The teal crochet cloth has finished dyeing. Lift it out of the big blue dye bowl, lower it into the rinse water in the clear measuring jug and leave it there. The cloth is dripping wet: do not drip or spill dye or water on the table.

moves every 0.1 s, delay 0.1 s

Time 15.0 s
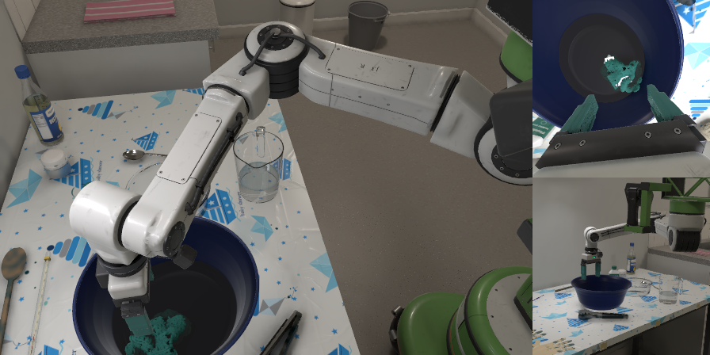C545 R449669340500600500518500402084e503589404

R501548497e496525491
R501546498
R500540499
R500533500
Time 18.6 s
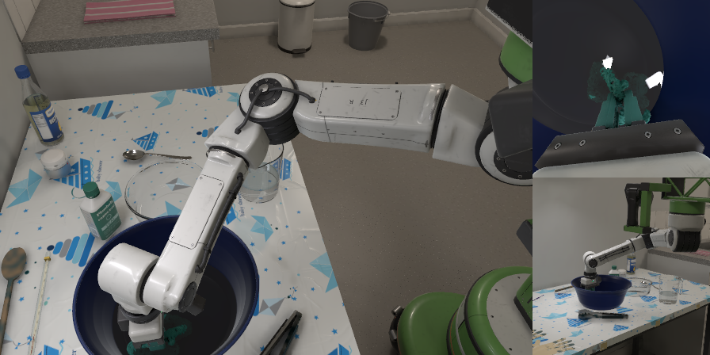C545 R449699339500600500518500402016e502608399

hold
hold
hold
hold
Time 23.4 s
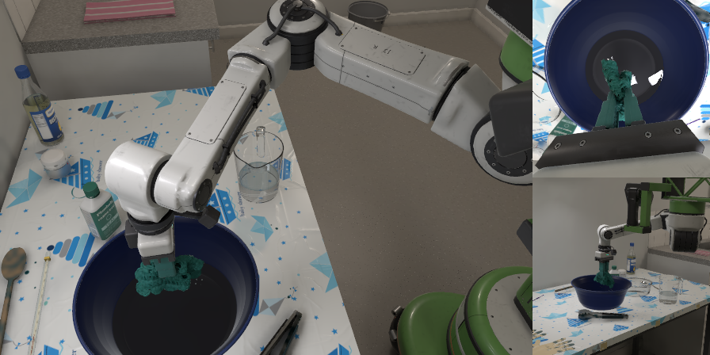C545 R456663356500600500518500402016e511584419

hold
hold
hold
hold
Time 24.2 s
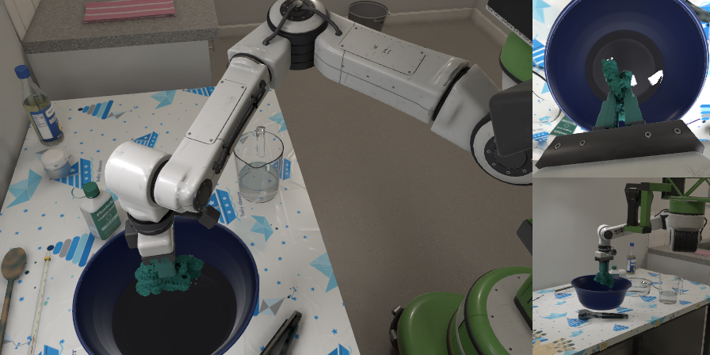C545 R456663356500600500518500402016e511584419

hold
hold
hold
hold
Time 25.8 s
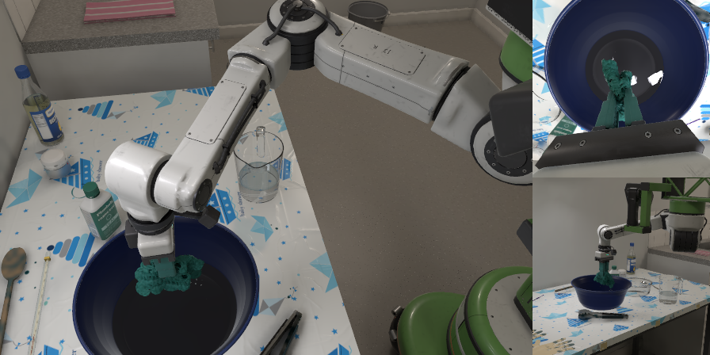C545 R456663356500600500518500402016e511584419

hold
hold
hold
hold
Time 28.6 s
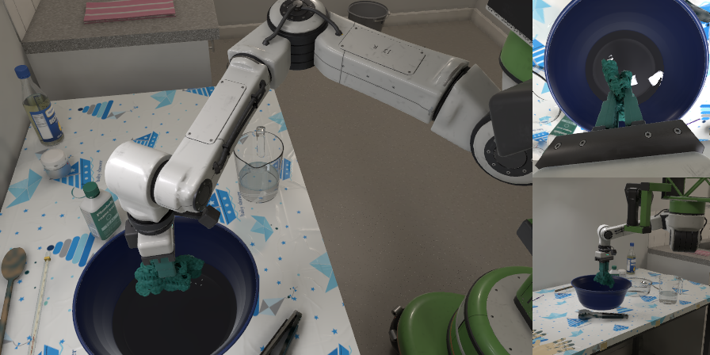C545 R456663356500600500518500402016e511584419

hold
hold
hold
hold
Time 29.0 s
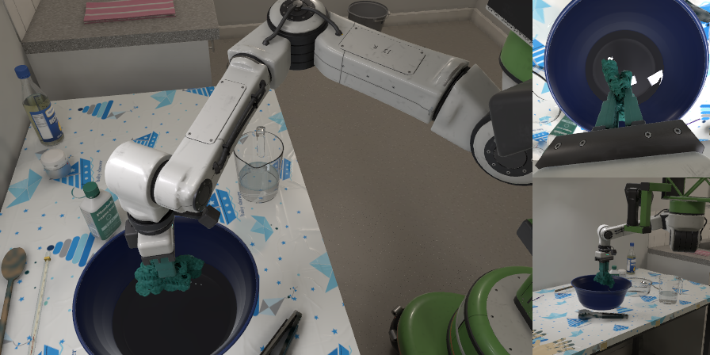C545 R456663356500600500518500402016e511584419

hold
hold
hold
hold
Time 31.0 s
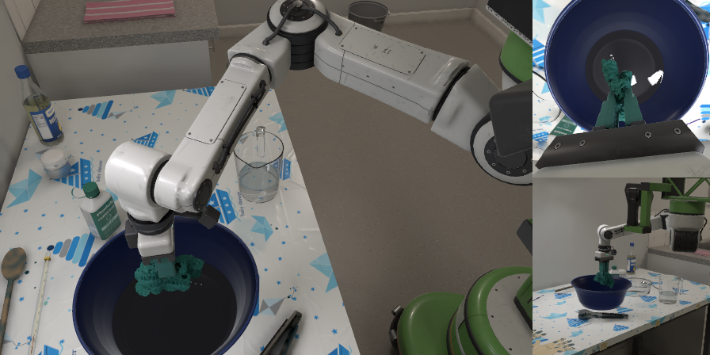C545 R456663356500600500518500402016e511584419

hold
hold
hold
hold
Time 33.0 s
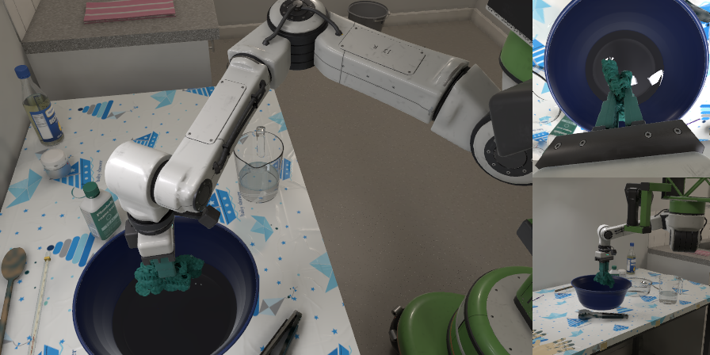C545 R456663356500600500518500402016e511584419

hold
hold
hold
hold
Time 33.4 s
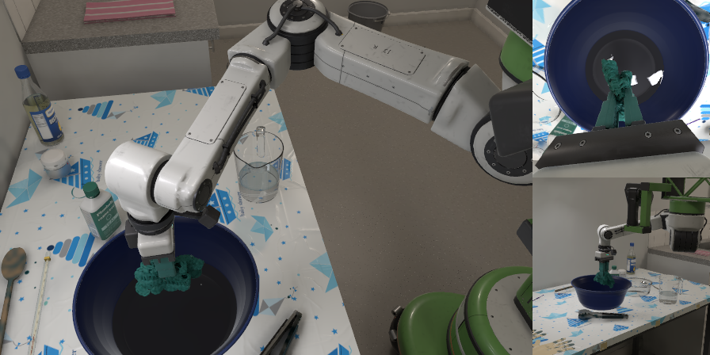C545 R456663356500600500518500402016e511584419

hold
hold
hold
hold
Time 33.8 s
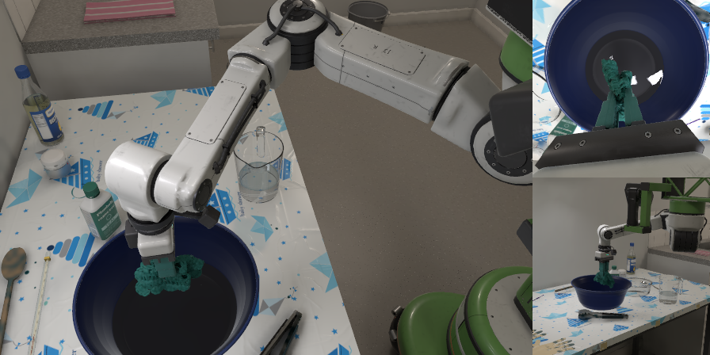C545 R456663356500600500518500402016e511584419

hold
hold
hold
hold
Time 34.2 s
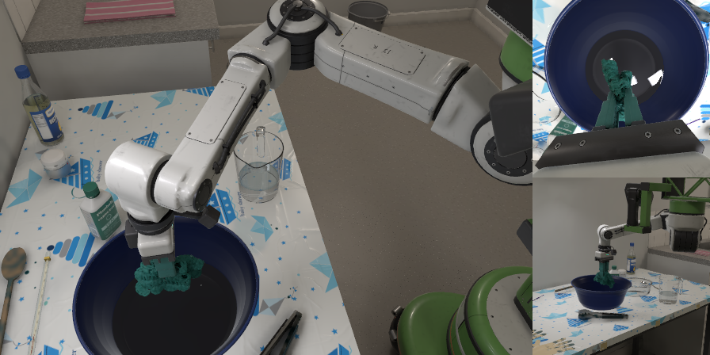C545 R456663356500600500518500402016e511584419

hold
hold
hold
hold
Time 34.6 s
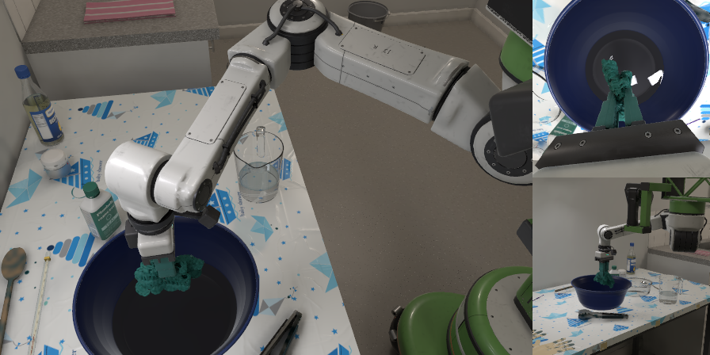C545 R456663356500600500518500402016e511584419

hold
hold
hold
hold
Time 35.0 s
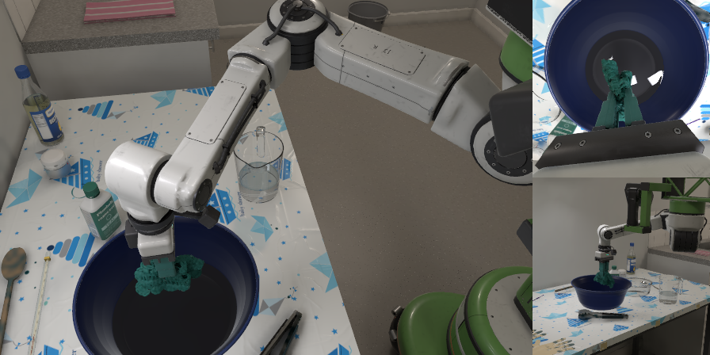C545 R456663356500600500518500402016e511584419

hold
R501494503
R503488506
R505481511
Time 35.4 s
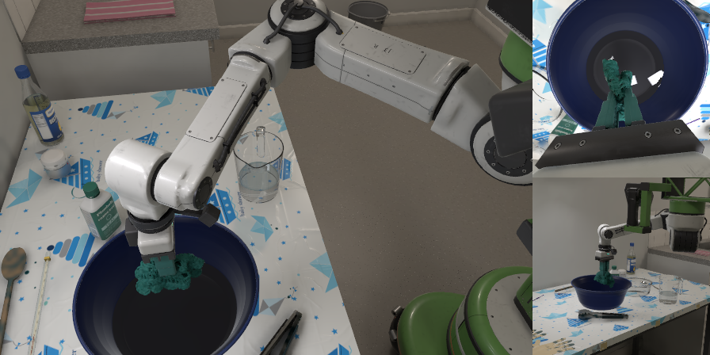C545 R456662357500600500518500402016e512584419

R508476517500501500500
R512472527e520479519
R516472535e527478524
R518478542e532483528
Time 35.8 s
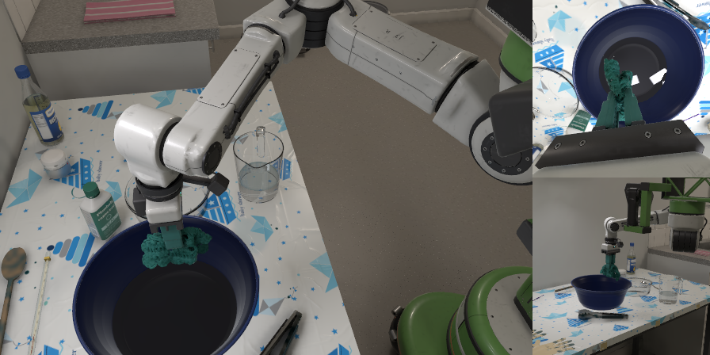C545 R460652366499600500517500402016e518578425

R521485546e535489529
R522493549e537495529
R522499550e538498527
R522501550e539499525
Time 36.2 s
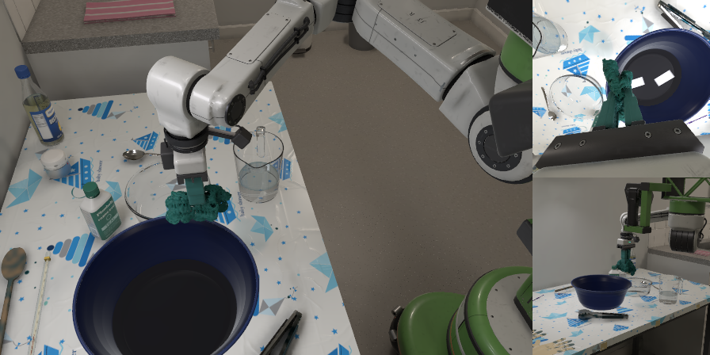C545 R469646385500600500517500402016e532573438

R523501550e540497522
R523501550
R523501550
R522501550
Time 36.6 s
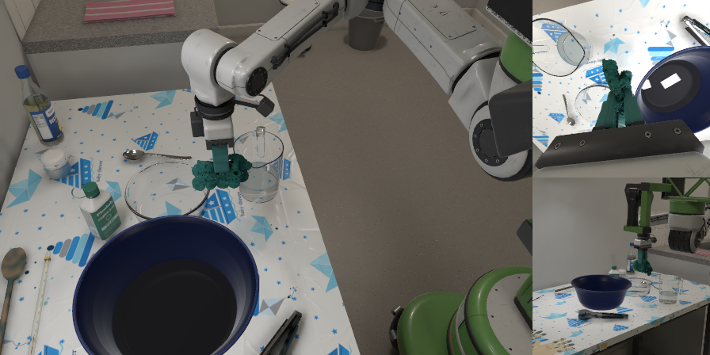C545 R478647407500600500517500402016e550572448

R522501550e538499512
R522501549
R521500546
R518500540
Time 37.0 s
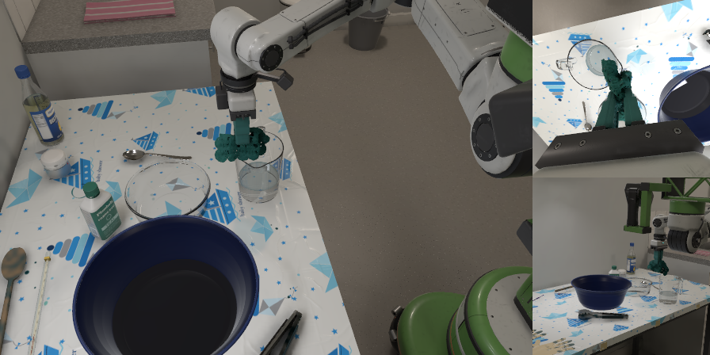C545 R487648428500600500517500402016e566573454

R514500533
R510501523
R507501515e509499501
R504500508e505497500
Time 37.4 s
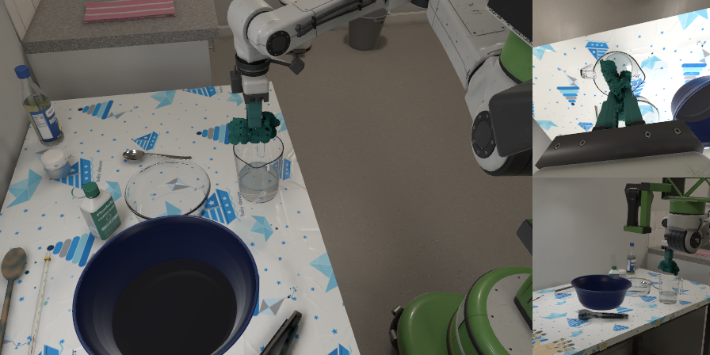C545 R492648441500600500517500402016e575575456

hold
hold
hold
hold
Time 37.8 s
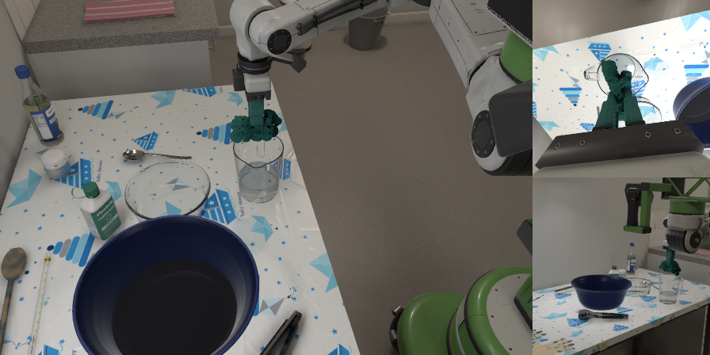C545 R493648442500600500517500402016e577574456

hold
R500499499
hold
hold
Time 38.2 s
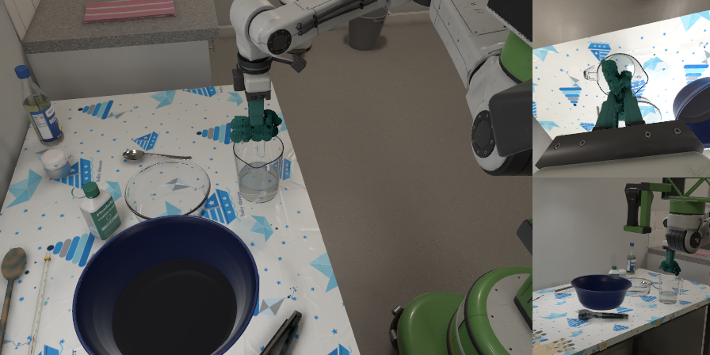C545 R493648442500600500517500402016e577574456

hold
hold
hold
hold
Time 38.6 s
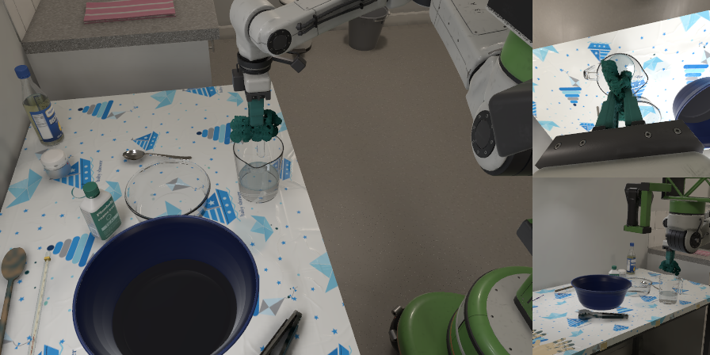C545 R493648442500600500517500402016e577574456

hold
hold
hold
hold
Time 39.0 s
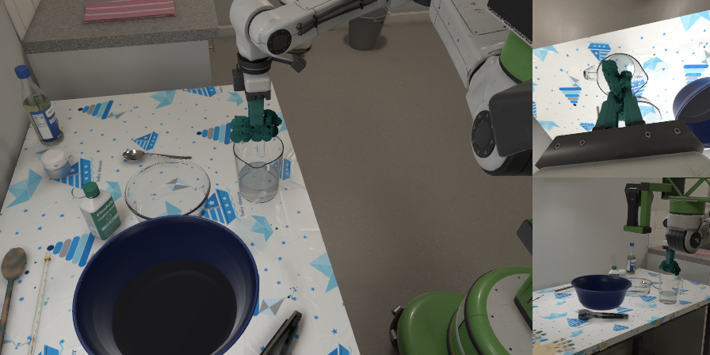C545 R493648442500600500517500402016e577574456

R501506500
R502513501
R502521501
R503526501
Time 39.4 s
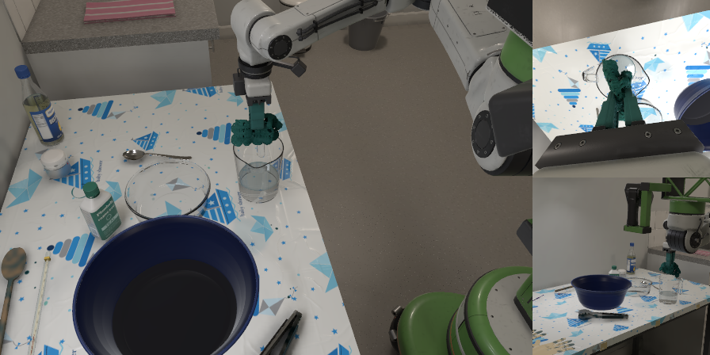C545 R493652442500600500517500402016e577575456

R502529501e498514502
R501529501
R500529500
R500530499
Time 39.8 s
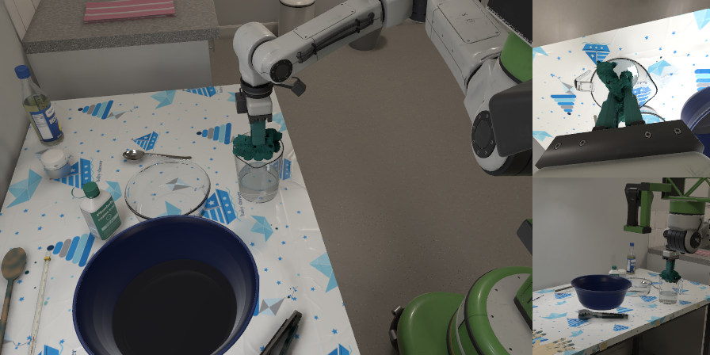C545 R494664442500600500517500402016e576582457

R500530500
R500530500
R500528500e496515500
R500525500
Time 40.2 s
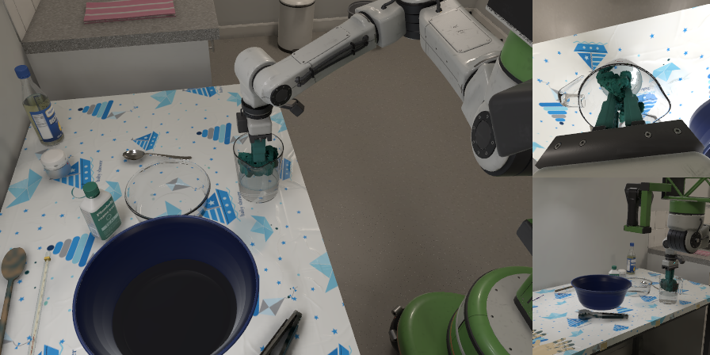C545 R494677442500600500517500402016e575591458

R501520500
R500514500
R500507500
hold
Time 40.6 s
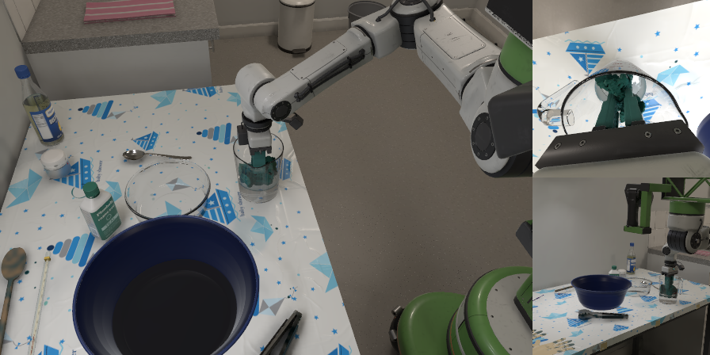C545 R494685442500600500517500402016e573596458

R501500500
hold
hold
hold
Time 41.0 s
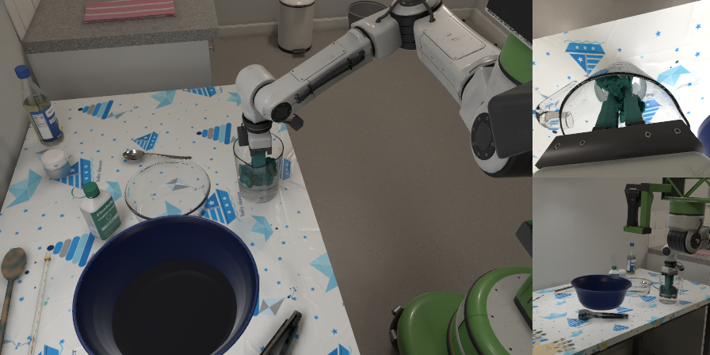C545 R494685442500600500517500402016e573596458

hold
R500499501
hold
hold
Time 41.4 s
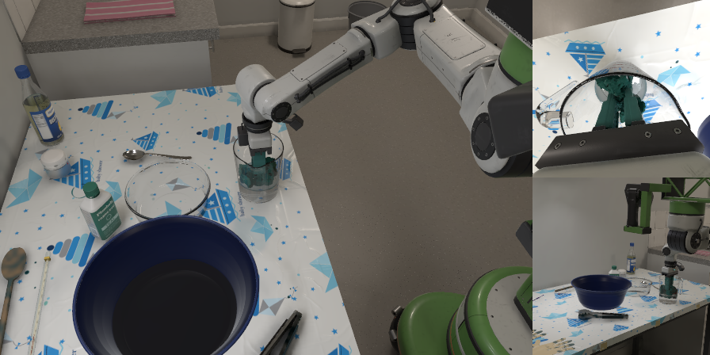C545 R494685442500600500517500402016e573596458

hold
R500500500500500500524
hold
hold
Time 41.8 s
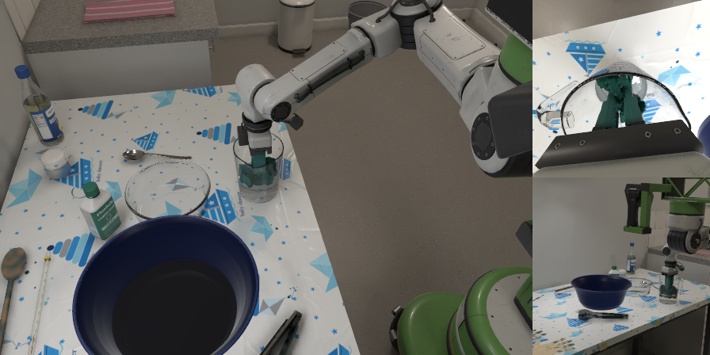C545 R494685442500600500517500402016e573596458

hold
hold
hold
hold
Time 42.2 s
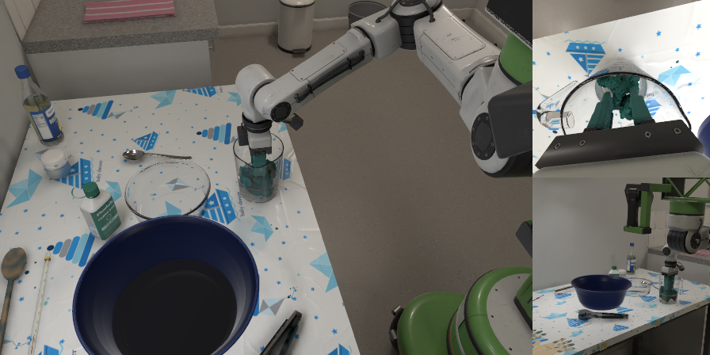C545 R494685442500600500517500402037e573596458

hold
R501496500
R501490500
R500480500
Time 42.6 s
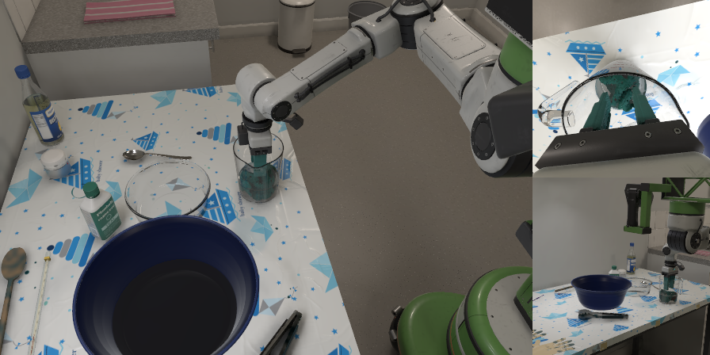C545 R494684442500600500517500402040e574596458

R499470500
R500460499e505474500
R500453500e506469499
R500450500500500500540e504466497
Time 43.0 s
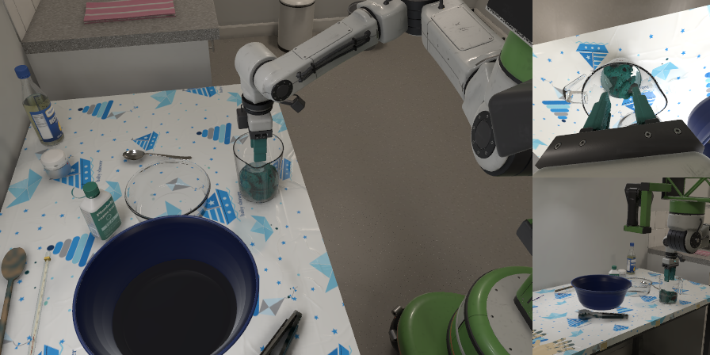C545 R494670442500600500517500402040e575589458

R500450500500500500540
R500451500500500500540
R500457500500500499540
R500466500500500499540
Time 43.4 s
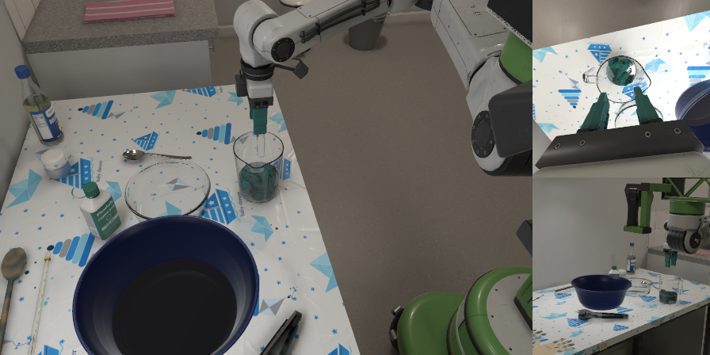C545 R494649442499600500517500402049e578576456

R500475500500500500540e503485497
R500485500e502490498
R500494500e500495499
hold
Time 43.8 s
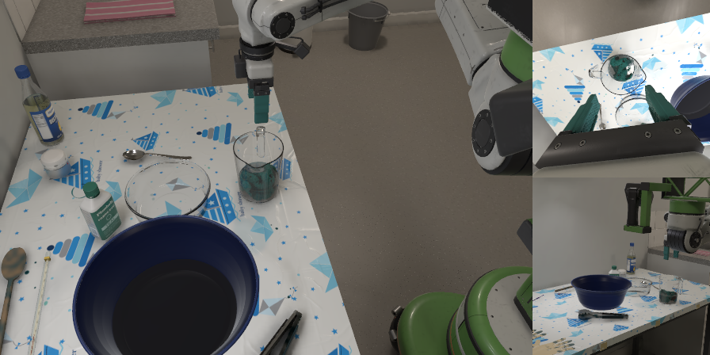C545 R494640442500600500517501402085e579569455

hold
hold
hold
hold
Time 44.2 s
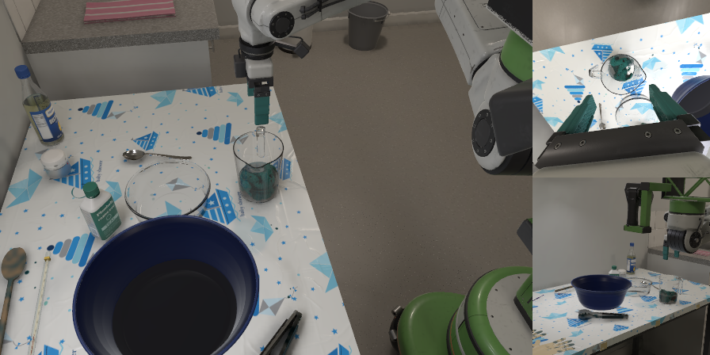C545 R494640442500600500517500402094e578569455

hold
hold
hold
hold
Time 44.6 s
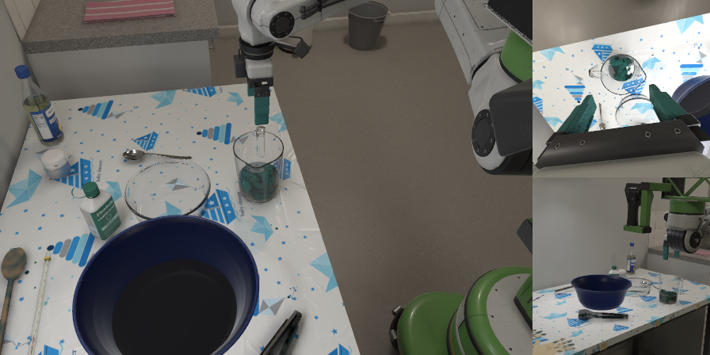C545 R494640442500600500517500402094e578569455

hold
hold
hold
hold
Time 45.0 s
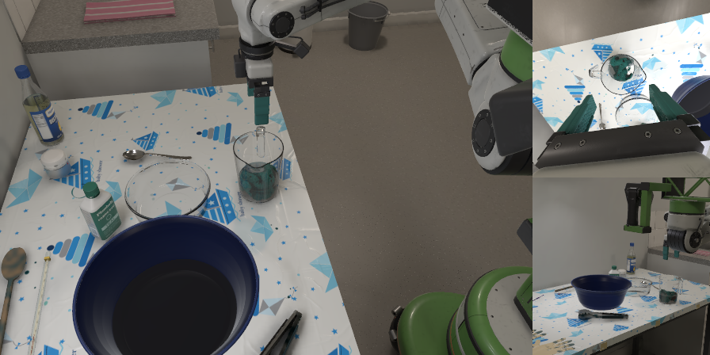C545 R494640442500600500517500402094e578569455

hold
hold
hold
hold
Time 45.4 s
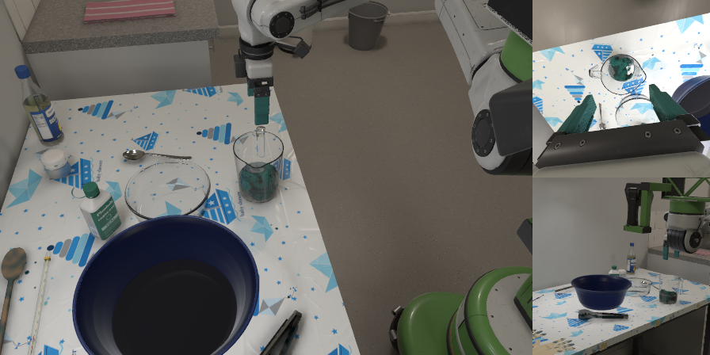C545 R494640442500600500517500402094e578569455

done
